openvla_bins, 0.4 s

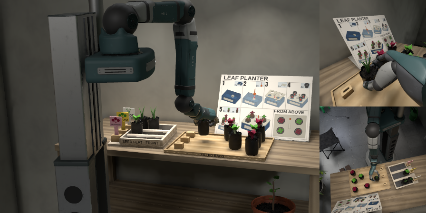R 194 72 2053, -7 50 86, 99 -6 12, 46, tips 14 16 124, 21 76 125, 4 77 125. Base. Camera 634, -4 -97 -22

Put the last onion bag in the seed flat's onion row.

78 102 172 126 97 120 80 128 128 128 128 128 128 128 128 128 128 128 128
